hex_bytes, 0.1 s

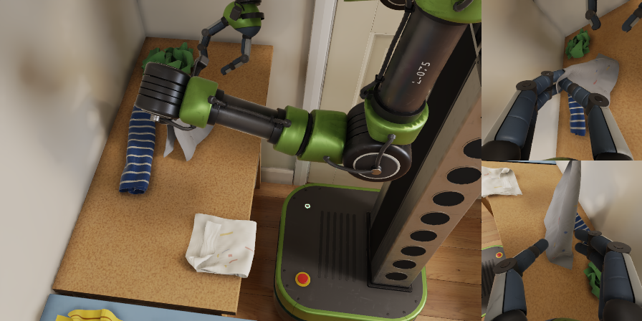R -81 751 800, -57 62 -54, -81 -35 47, 40, tips 0 -29 145, 12 28 146, -12 28 146. L -167 691 671, -37 50 78, 73 68 -9, 0, tips 0 4 145, 12 -4 148, -12 -4 147. Base. Camera 1697, -2 82 57, 100 3 0

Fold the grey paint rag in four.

7DB7D282D7F7860873AE480080080080080080080080080080B7B67BC7ED7A48A2FFF800800800800800800800800800800800800
